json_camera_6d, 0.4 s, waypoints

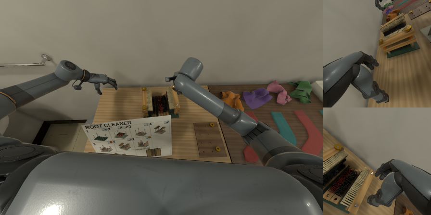R 92 -116 632, 3 57 82, -8 -82 57, 58, tips 17 9 124, 27 84 125, 6 85 124, -13 40 66. L -346 -114 703, 1 50 87, -85 45 -26, 82, tips 17 2 124, 28 -96 125, 6 -96 125, -13 -41 66. Base. Head 4 60. Camera 744, 0 -50 -87
{"right": {"position": [0.092, -0.116, 0.632], "rotation": [-0.997, 0.080, -0.024, -0.079, -0.816, 0.572], "gripper": 0.058, "thumb": [0.017, 0.009, 0.124], "index": [0.027, 0.084, 0.125], "middle": [0.006, 0.085, 0.124], "ring": [-0.013, 0.040, 0.066]}, "left": {"position": [-0.346, -0.114, 0.703], "rotation": [0.521, 0.738, -0.429, -0.854, 0.453, -0.257], "gripper": 0.082, "thumb": [0.017, 0.002, 0.124], "index": [0.028, -0.096, 0.125], "middle": [0.006, -0.096, 0.125], "ring": [-0.013, -0.041, 0.066]}, "base": [0.000, 0.000, 0.000], "head": [0.070, 1.048]}

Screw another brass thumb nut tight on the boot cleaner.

{"right": {"position": [0.206, -0.024, 0.670], "rotation": [-0.991, 0.125, -0.057, -0.136, -0.830, 0.541], "gripper": 0.059, "thumb": [0.017, 0.009, 0.124], "index": [0.027, 0.084, 0.125], "middle": [0.006, 0.085, 0.124], "ring": [-0.013, 0.040, 0.066]}, "left": {"position": [-0.346, -0.114, 0.703], "rotation": [0.521, 0.738, -0.429, -0.854, 0.453, -0.258], "gripper": 0.083, "thumb": [0.017, 0.003, 0.124], "index": [0.028, -0.096, 0.125], "middle": [0.006, -0.096, 0.125], "ring": [-0.013, -0.041, 0.066]}, "base": [0.000, 0.000, 0.001], "head": [0.070, 1.048]}
